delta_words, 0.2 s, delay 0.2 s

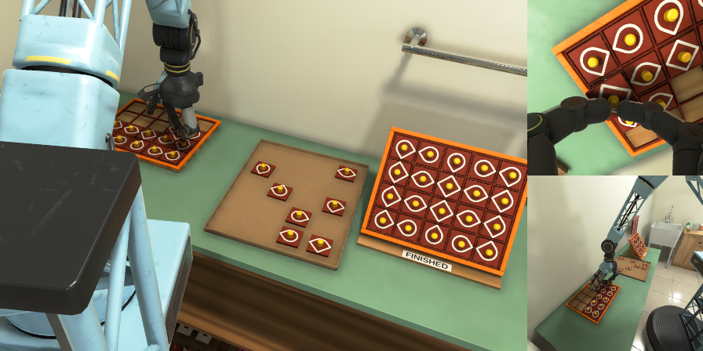R -189 706 1012, -5 100 6, -58 -7 81, 6, tips 0 -17 158, 30 111 168, 0 12 160, -30 110 168. Camera 772, 2 64 77, 100 -4 0

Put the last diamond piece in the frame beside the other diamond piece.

R left 61 down 12 away 83 cw 3 close 6t500503499i500500500m500497498r500500500
